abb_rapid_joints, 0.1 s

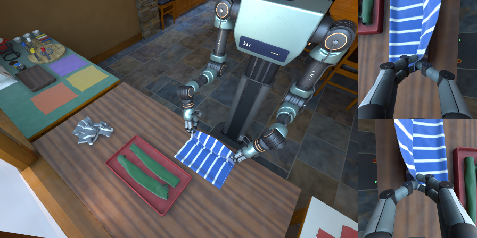R joints 1 -3 99 23 -87 -2, 477 -117 890, 22 44 -87, 97 -1 25, 0, tips 0 -5 142, 12 5 145, -12 4 144. L joints 2 1 99 27 -87 -2, 479 137 890, 22 -44 -87, -97 0 -24, 0, tips 0 4 143, 12 -6 145, -12 -6 145. Torso joints 836. Base. Camera 979 168 1724, -49 -38 -78, -61 79 0
T_ROB_R: MoveAbsJ [1.3,-3.5,99.3,22.6,-86.8,-1.8], vmax, fine, tool0;
T_ROB_R: g_MoveTo 0.0;
T_ROB_R: Set_thumb [0.0,-5.2,142.5];
T_ROB_R: Set_index [11.5,4.7,144.8];
T_ROB_R: Set_middle [-11.5,4.0,144.0];
T_ROB_L: MoveAbsJ [1.9,0.6,98.7,27.0,-86.8,-1.6], vmax, fine, tool0;
T_ROB_L: g_MoveTo 0.0;
T_ROB_L: Set_thumb [0.0,4.3,142.7];
T_ROB_L: Set_index [11.5,-6.1,144.8];
T_ROB_L: Set_middle [-11.5,-6.2,145.3];
Set_torso [836.0];
Set_base [0.0,0.0,0.0];

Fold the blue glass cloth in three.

T_ROB_R: MoveAbsJ [1.6,-3.6,100.9,22.4,-88.5,-1.1], vmax, fine, tool0;
T_ROB_R: Set_thumb [0.0,8.7,134.6];
T_ROB_R: Set_index [11.5,-8.1,138.8];
T_ROB_R: Set_middle [-11.5,-5.8,139.0];
T_ROB_L: MoveAbsJ [2.1,0.6,100.2,26.9,-88.3,-0.8], vmax, fine, tool0;
T_ROB_L: Set_thumb [0.0,-10.0,134.7];
T_ROB_L: Set_index [11.5,5.2,139.4];
T_ROB_L: Set_middle [-11.5,6.1,139.3];
Set_torso [826.6];
Set_base [0.1,0.0,0.0];
